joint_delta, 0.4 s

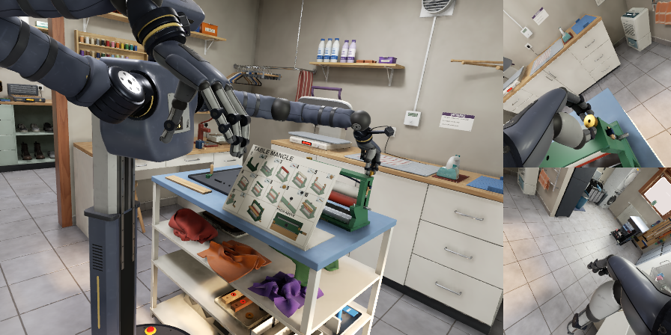R joints 41 119 -26 119 108 -59 17, 392 -444 416, 0 0 -100, 100 0 0, 96, tips 15 -12 123, 21 106 124, 4 106 125, -13 107 122, -28 104 102. L joints 84 35 -83 54 47 -81 82, 725 401 232, 5 0 -100, -50 -86 -3, 16, tips 15 -32 124, 24 -64 125, 6 -62 125, -10 -43 56, -22 -42 50. Torso joints 809. Base. Camera 579 -872 499, -24 94 -24, 96 27 10

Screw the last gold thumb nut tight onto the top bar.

R499500501499500500500500t500500500 L481576523579542624306485t501482494i498512496m500509496r500501500l500500500 B500500500
